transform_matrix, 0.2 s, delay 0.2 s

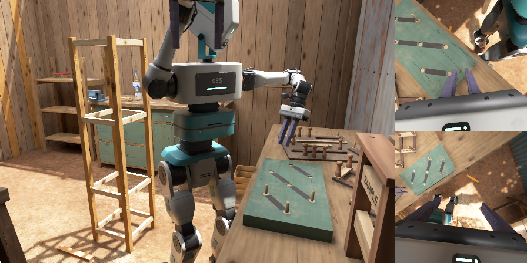R 405 -241 544, 0 0 -100, 0 -100 0, 128. L 302 261 130, 2 -39 -92, -100 -3 -1, 25. Base. Camera 1126 -659 515, -83 48 -27, 50 87 -1
right matrix: 1.000 0.000 -0.001 0.405 0.000 -1.000 0.001 -0.241 -0.001 -0.001 -1.000 0.544; gripper: 0.128
left matrix: 0.026 -0.999 0.020 0.302 -0.920 -0.032 -0.390 0.261 0.390 -0.008 -0.921 0.130; gripper: 0.025
base: 0.000 0.000 0.000

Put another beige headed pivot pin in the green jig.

right matrix: 1.000 0.000 0.000 0.405 0.000 -1.000 0.000 -0.241 0.000 0.000 -1.000 0.544
left matrix: -0.263 -0.960 -0.093 0.230 -0.902 0.279 -0.330 0.362 0.342 -0.003 -0.940 0.129
